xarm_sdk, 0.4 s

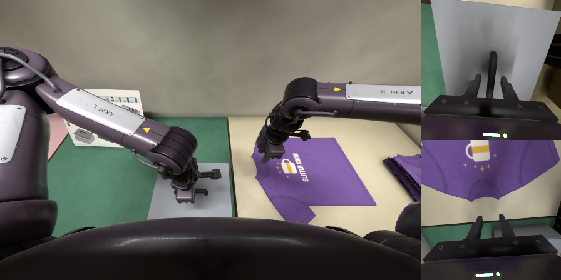R 396 -209 166, 0 1 -100, -100 0 0, 37. L 266 70 140, 0 0 -100, -100 0 0, 45. Base. Head 0 55. Camera 128 -1 660, 57 0 -82, 0 -100 0
right.set_servo_cartesian([396.3, -209.0, 165.9, 179.9, 0.4, -90.1])
right.set_gripper_position(285)
left.set_servo_cartesian([266.1, 69.7, 139.9, -179.7, 0.0, -90.2])
left.set_gripper_position(345)
base.move(0.0, 0.0, 0.0)
head.move(-0.1, 54.9)

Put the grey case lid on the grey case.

right.set_servo_cartesian([395.9, -209.4, 166.1, 179.9, 0.4, -90.1])
left.set_servo_cartesian([278.1, 92.4, 215.9, -179.7, 0.0, -90.3])
base.move(0.0, 0.1, 0.0)
